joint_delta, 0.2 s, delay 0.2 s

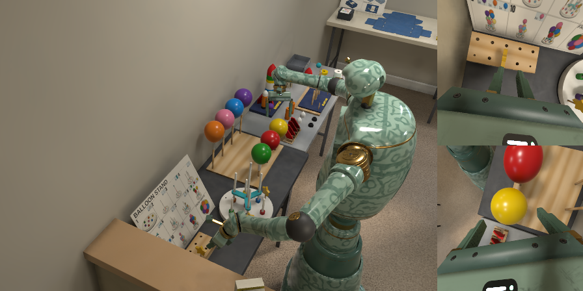R joints 39 61 -30 78 134 -125 -61, 417 -429 224, -16 41 -90, 93 36 0, 109. L joints 73 70 -105 95 67 -34 44, 489 412 128, 49 -9 -87, -17 -99 0, 27. Torso joints 411. Base. Camera 161 1460 1497, 23 -75 -62, -95 -32 4

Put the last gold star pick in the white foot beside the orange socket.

L496488499456527518471500 B500500500
